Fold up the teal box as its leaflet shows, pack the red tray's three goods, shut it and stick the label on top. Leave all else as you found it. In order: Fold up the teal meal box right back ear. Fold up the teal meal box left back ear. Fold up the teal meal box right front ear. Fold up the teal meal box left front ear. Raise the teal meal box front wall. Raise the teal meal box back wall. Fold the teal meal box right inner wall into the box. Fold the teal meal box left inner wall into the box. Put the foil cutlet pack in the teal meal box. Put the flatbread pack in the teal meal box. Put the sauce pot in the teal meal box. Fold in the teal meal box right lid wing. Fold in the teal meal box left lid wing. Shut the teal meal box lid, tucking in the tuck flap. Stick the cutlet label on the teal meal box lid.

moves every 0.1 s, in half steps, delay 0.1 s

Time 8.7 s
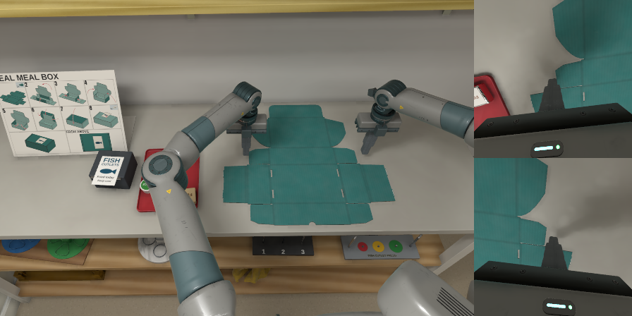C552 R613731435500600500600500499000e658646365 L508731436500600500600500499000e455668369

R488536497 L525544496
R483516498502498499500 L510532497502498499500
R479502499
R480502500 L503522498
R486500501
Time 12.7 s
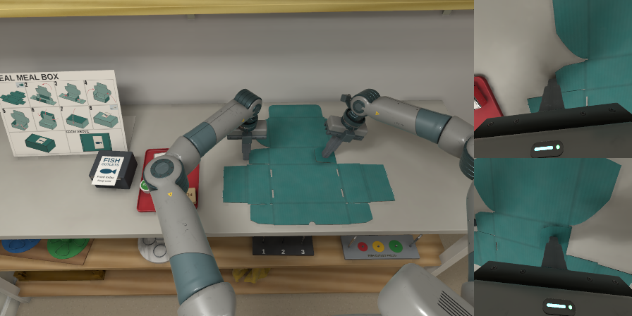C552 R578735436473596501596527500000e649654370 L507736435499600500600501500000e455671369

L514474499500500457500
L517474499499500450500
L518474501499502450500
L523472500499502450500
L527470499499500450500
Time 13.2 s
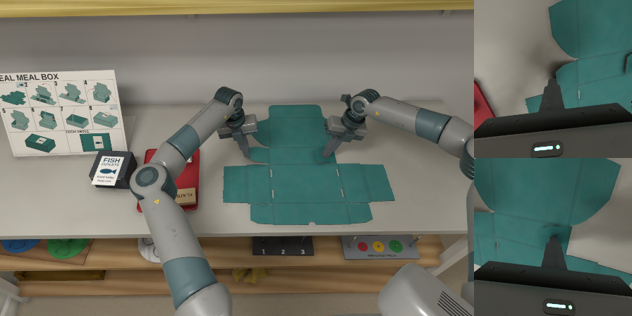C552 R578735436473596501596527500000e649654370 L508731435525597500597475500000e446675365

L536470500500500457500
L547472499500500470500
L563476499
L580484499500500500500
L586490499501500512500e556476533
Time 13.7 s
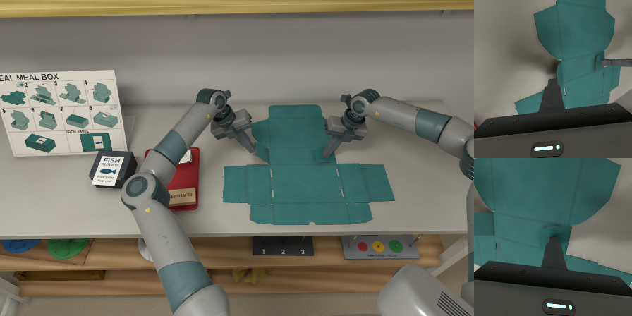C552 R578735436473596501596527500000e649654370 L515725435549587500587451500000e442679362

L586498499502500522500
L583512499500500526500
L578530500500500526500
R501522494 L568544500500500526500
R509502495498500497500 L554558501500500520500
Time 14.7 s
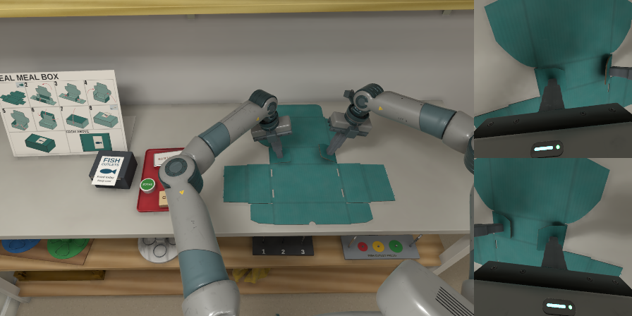C552 R583729436477597500597523500000e650648369 L538735436528596500596472500000e463676372

R608482457499500486500 L456444496499500511500
R602496423499500486500 L435426497500500513500
R592504396501500484500e590468446 L414432496500500513500
R574510380499500483500e580468446 L400456482500500513500
R552518371499498483500e565468450 L392482455499500516500
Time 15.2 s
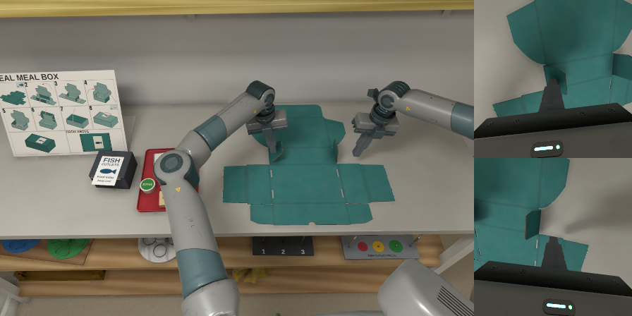C552 R604724426487599501599513499000e665641360 L530726436521598500598479500000e460669371

R534522365498500484500e551472455 L396500424499500516500
R521524360498500484500 L407508400499500516500
R515522357497500487500 L424512382499500516500
R511522355 L445516370499500516500
R506520367e536492467 L463522364499500516500
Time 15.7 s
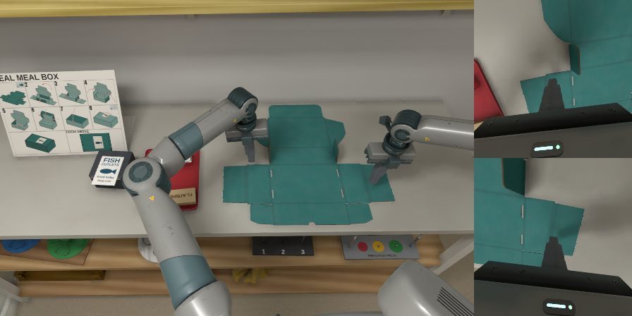C552 R612729400498600501600502499000e677635350 L510725422511599501599489500000e442667363

R503518386499500498500 L475524360498500517500
R500512419 L484524358498500514500e453500466
R500506452 L488524357e455500464
L494520365
L497518386
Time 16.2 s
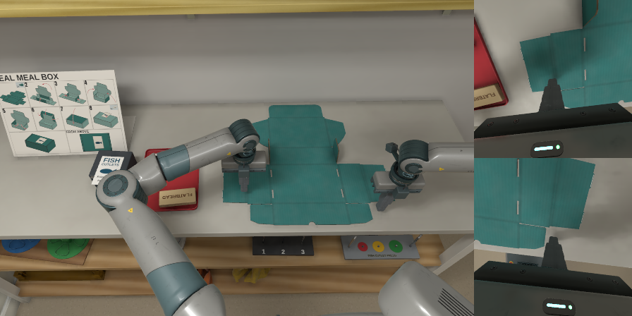C552 R612732379500600501600500500000e684633344 L505729395500600501600500500000e429667354

L501510416
L502506450
hold
hold
hold
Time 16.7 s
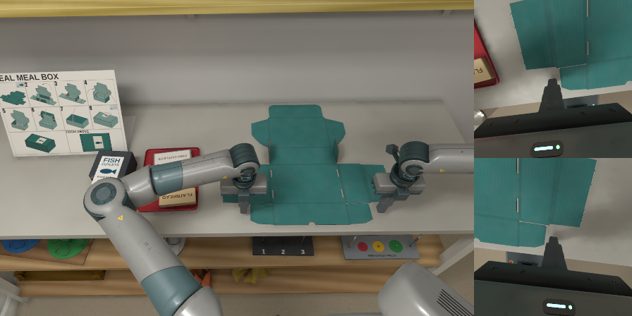C552 R612732378500600500600500500000e684634343 L504732379500600501600500500000e424668350

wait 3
R499500498 L499500498
hold
hold
R494522499 L522504498
R490540500 L543510500
R487542500 L554524501
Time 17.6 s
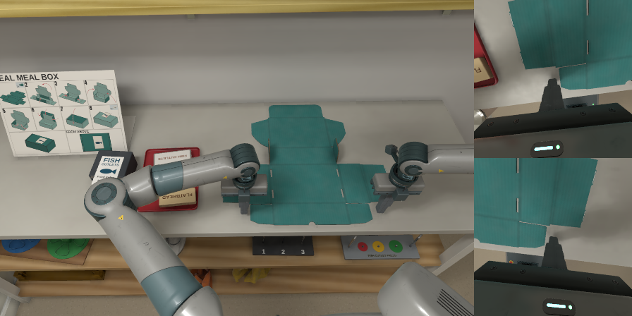C552 R612733378500600500600500500000e684634344 L505732379500600500600500500000e424668350

R484526499 L550534502
R482508499 L532536498
R478504497 L516532498
R478504497 L504524499
R484500499e489496509
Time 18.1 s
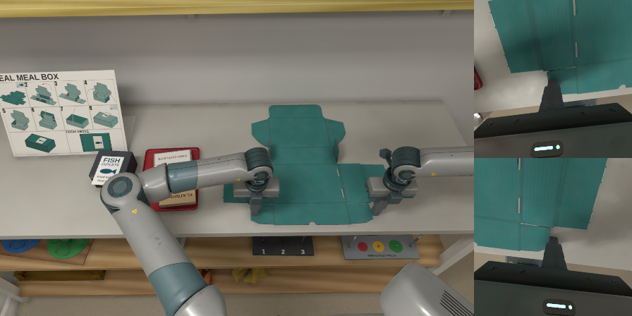C552 R610737378501600500600499500000e681636347 L513736379500600501600500500000e431671355

R486494498
R486488498499500506500
R486480498499500516500
R484474499501500527500
R483472498501500540500
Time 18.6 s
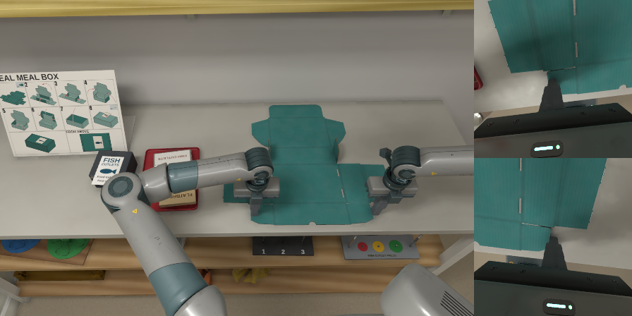C552 R609736378499600500600501499000e680635347 L513736379499600500600501500000e432671356

R482474499500498548500
R479472499499498551500
R477472500499498554500e578560434
R472468499499500551500e565552440
R466468499500500548500
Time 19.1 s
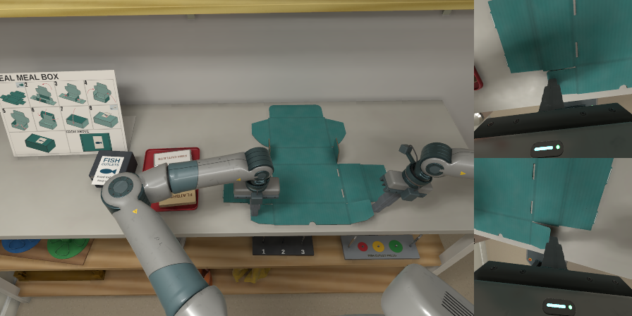C552 R608730378469595500595531500000e696644336 L513736379499600500600501500000e431671356

R454470500500500536500
R442474500500500523500
R424482500501500507500
R417484501501500494500e443462560 L500524497
R414492501499500483500e416442578
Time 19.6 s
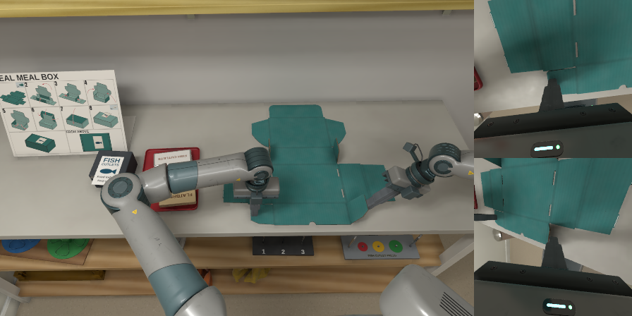C552 R598725378452588500588548500000e700649332 L513736379500600500600500500000e431671356

R414504501499500476500 L500522497
R419522500499500473500 L500512497
R426538499500500474500 L499502498
R442552500501500479500 L489490499
R456560499501500484500 L476482498
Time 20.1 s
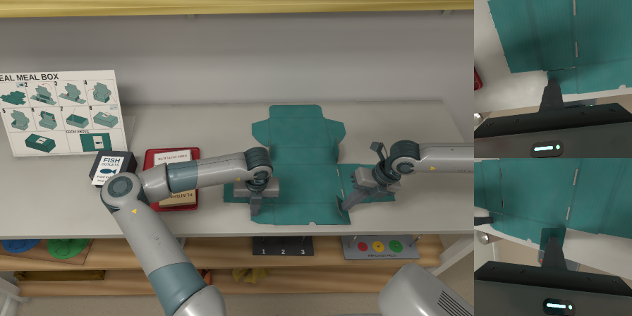C552 R582729379467594500594533500000e681638348 L513736379500600500600500500000e432671356

R475558497500500490500e446508542 L459480499
R486552495 L452486497
R496536495 L461506495
R498534494500500500500 L476526498
L494530502
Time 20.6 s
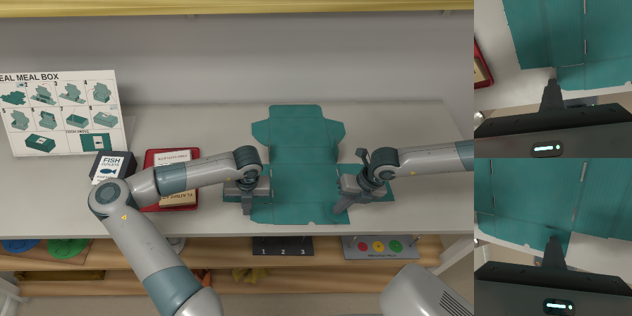C552 R578735379473596501596527500000e671637355 L506735379500600500600500500000e426670351

R498534494 L508518504
L516506501
L523504500
hold
L516500501
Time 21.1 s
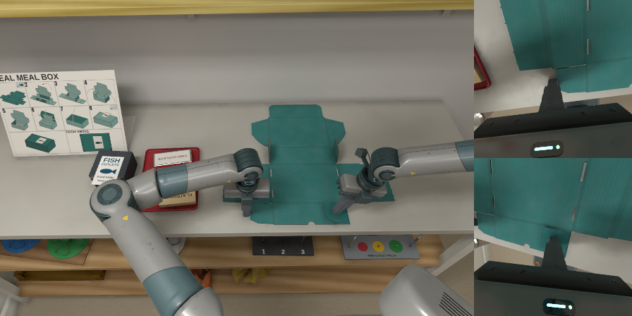C552 R578735379473596501596527500000e671637355 L506737379499600500600501500000e426672352

L510494500
L510488500499500496500
L510480500499500486500
L513476500499500473500e461496467
L513474500499500460500e443508446
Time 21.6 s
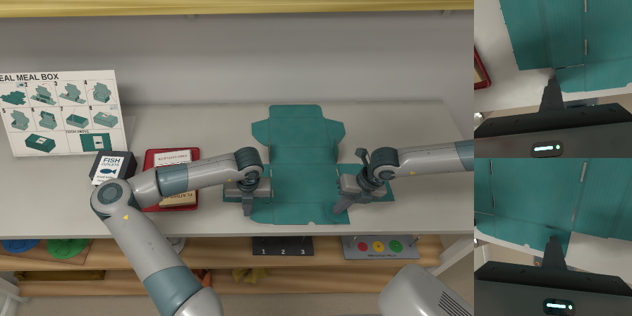C552 R578735379473596501596527500000e671637355 L507736379502600500600498500000e427672352

L514474499499500453500
L517472499501500449500
L520472500501500449500
L526470500501500449500
L533468500499502453500
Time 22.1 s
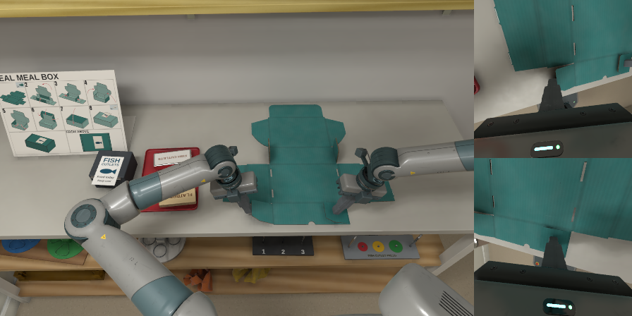C552 R578735379473596501596527500000e671637355 L508730379532595500595468500000e414674339

L543470500500500464500
L556474500
L571478501501500494500
L578484500501500507500e557484570
L584494501501500517500
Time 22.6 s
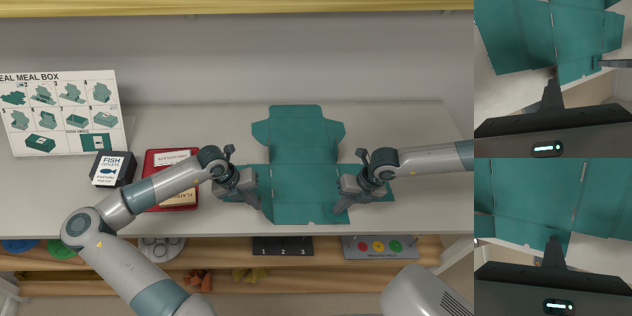C552 R578735379473596501596527500000e671637355 L518725379548588500588452499000e412677336

L586506499501500524500
L581522500500500526500
R498530494 L574538498500500526500
R506514495498500497500 L558552500499500521500
R516490495498500494500 L543560500501500517500
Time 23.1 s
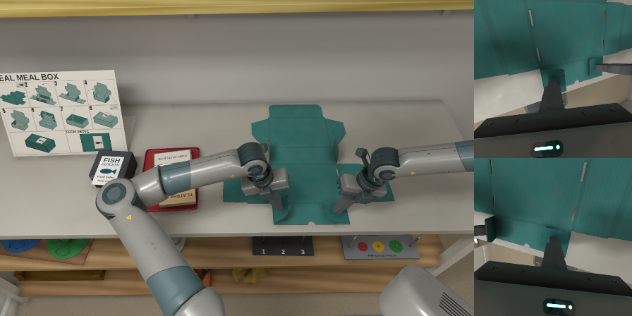C552 R578735379473596501596527500000e671638355 L534728379533594500594467500000e429674354

R535462496498500491500e511470481 L526558500
R556434494500500487500 L512544496
R579426494500500487500 L496510495501500504500
R593442499499504488500 L484486495499500506500
R578466528489522496500 L465458494497500510500
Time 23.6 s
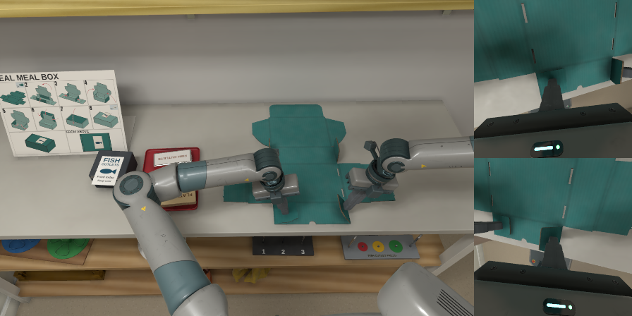C552 R587726378479598500598521499000e674632351 L538735379527596501596473499000e437675359

R550480558481542505500e524514489 L445432497499500511500
R523486578476558511500e502520509 L420430498500500513500
R505490585473566514500e492524519 L406448497501496514500
R486494577471568515500e482526526 L420472481497474512500
R467500566471570518500e474528532 L446488466494448512500
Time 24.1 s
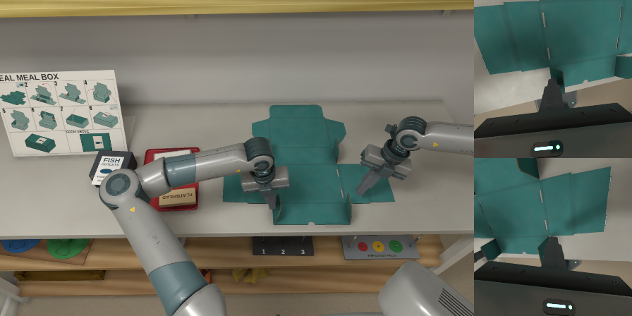C552 R595722391474596494591522466000e680633347 L525725379519598500598481501000e432668356

R444506548471570518500e467524536 L469498453492426509500
R425512538472570516500e463522537 L480502448492418509500
R412516527472570516500e455516537 L482504448493414508500
R406516525472570516500e454514536 L482504448493414508500e498480497
R404516523473570518500e454514533 L490504452492414506500e506482505
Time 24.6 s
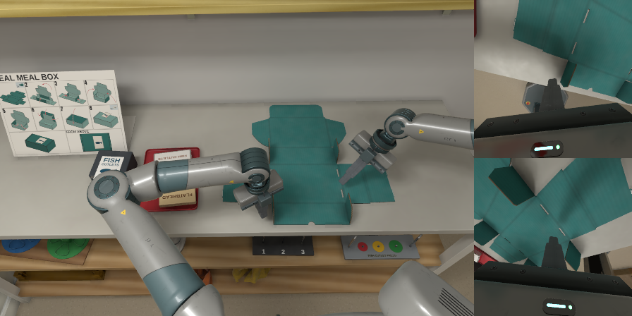C552 R583724400459591490561519423000e674638353 L518724370512599504586488549000e427664352

R407518524473570518540e456514531 L501504459491414507500e517482512
R407518524473568518540e455512530 L517506469491414507500e535486526
R410518524473568518540e454508528 L528508481491412507500e548488536
R423514522477558516540e457506526 L541508491493412508500e561488543
R441512515481546512540e465504520 L546510497493416508500e566492545
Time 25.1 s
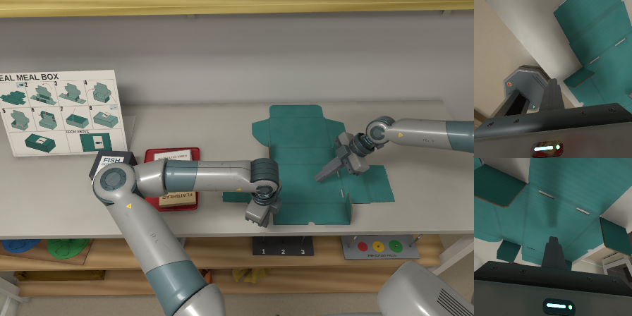C552 R564728405446584496517507402000e664639359 L520726364505600503543495590000e431660355

R463506508489530509540e477504513 L544508499495428506500e561494539
R482502503494516505540e488504507 L536506500494442505500e548496529
R494498499498506504540 L523504500497464502500
R498498497501500502540
R500498497500500500520 L503500498500494500500
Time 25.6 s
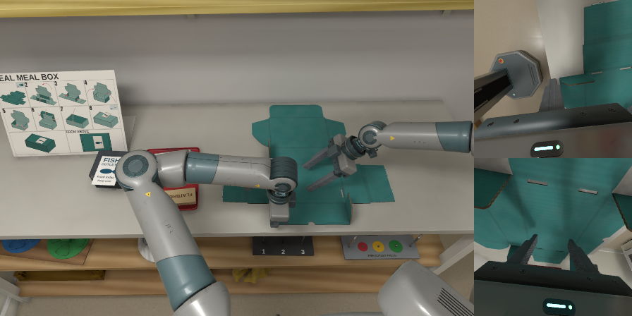C552 R558729407441581500499500400093e660638362 L527727364500600500502500600000e442658362

hold
R499498498500500500500
hold
R499504498 L500498500
R499510498 L501498504
R496518498 L499498506500502500500
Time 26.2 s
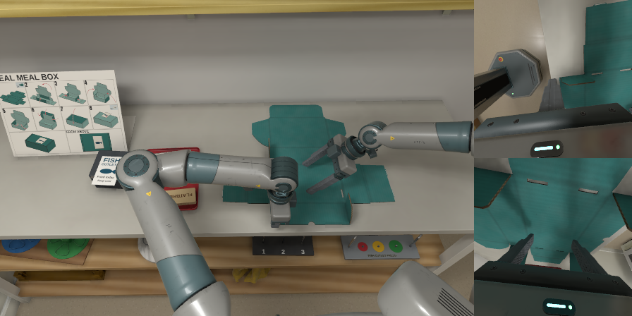C552 R558729407441581500499500400100e660639362 L527727364500600500501500600000e443658362

R495526496
R493532498
R493536498 L500498500
R494534499500502500500 L500498503
R496530498 L500498510
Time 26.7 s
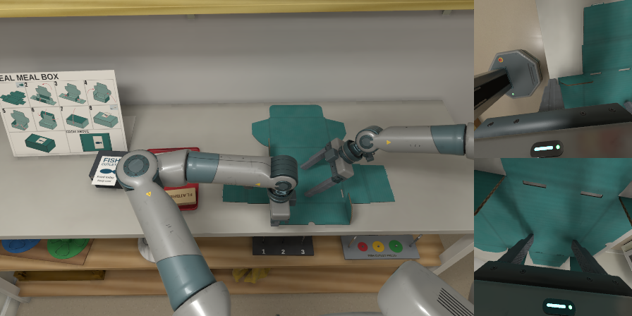C552 R556735407441581500500500400100e659642363 L527727365500600500502500600000e443658362

R496532498 L502498522
L500498533
R496532498500502497500 L501490537
L500478536
L500468546
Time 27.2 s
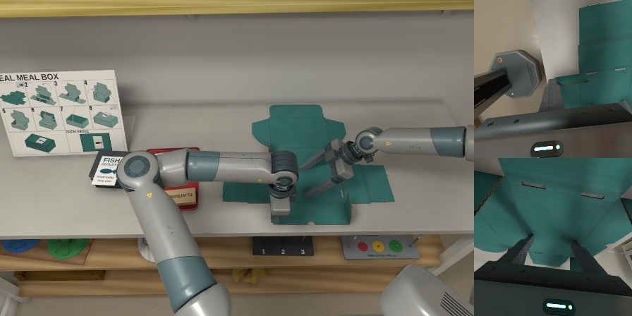C552 R556735408440580501499500400100e659644364 L528726368500600499502501600000e443658363

L502462554
L500464566
R495532494 L501468573
L500478578
L500490581
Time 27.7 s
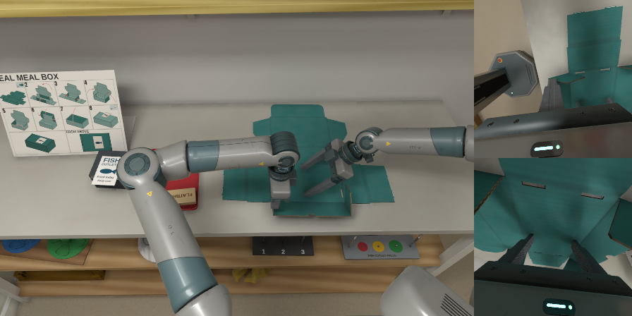C552 R556735408440580501498500400099e659643364 L528719377500600498502502600000e445655363

L500502581
L500514578e519506511
L498520570
L498524557
R495520494500500497460 L498522540
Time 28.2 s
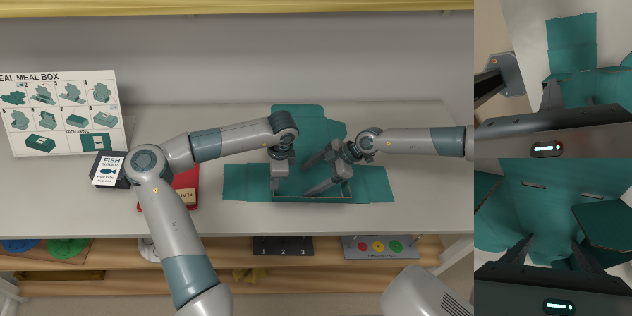C552 R556735408440580501498500400099e659643364 L528717392500600499502501600000e448655365

R496498495499500498460
R496470495500500500460
R495434496500498503481
R496396498502498506500e516456478
R500382500502500506500
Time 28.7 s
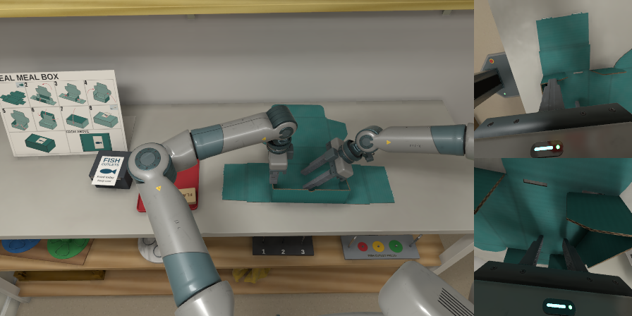C552 R556732408440580501498500400050e659641363 L528719398500600499501501600000e449655365

R497390487501500507500
R493412462499500508500
R489442433499500508500
R486470407501500507500
R485488403501500507500
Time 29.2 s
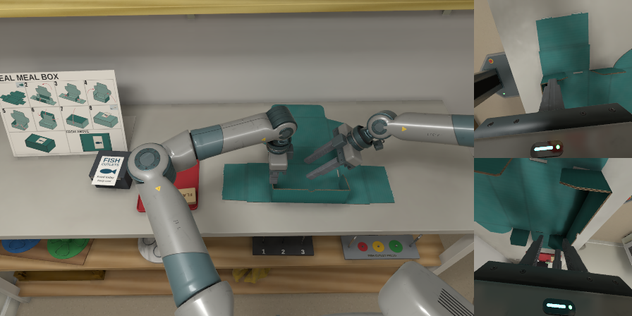C552 R555712403436577501499500400050e664632357 L528719398500600500501500600000e449655365

R485500413
R489502437
R495500464500498503500
R497500482
hold
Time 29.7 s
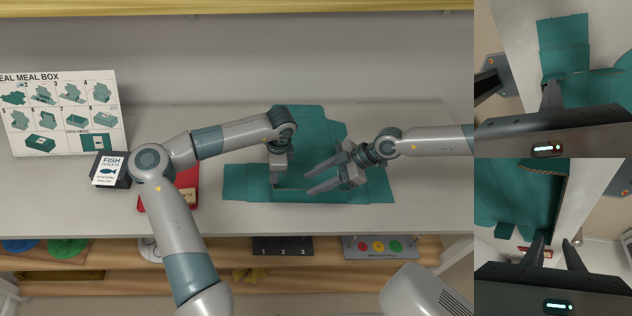C552 R553711388434575501499501400050e667626352 L528718398500600500501500600000e449655365

hold
hold
hold
hold
R499518498500502500486e493506508
R497538500e488512514
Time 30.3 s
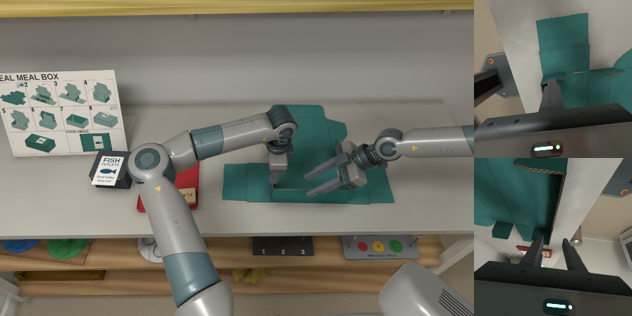C552 R553711387433574501499500400050e668627352 L528719398500600500501500600000e449655365

R496564498
R494576499500504500500
R494574499
R496562498
R496538498
